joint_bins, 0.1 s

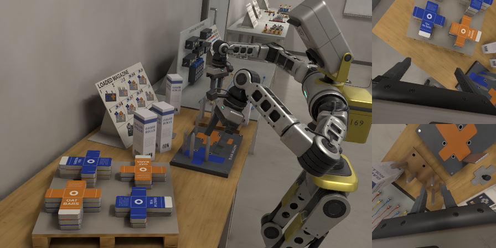R joints 104 56 -96 92 -82 95 -109, 473 -304 194, 0 0 -100, 57 82 0, 36. L joints 79 77 -51 116 -99 104 -126, 417 382 266, 35 13 -93, 34 -94 0, 110. Torso joints 430. Base. Camera 358 1423 771, 13 -91 -40, -98 -18 9

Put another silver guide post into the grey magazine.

124 130 127 128 126 124 128 84 128 128 128 128 128 128 128 255 128 128 128 128
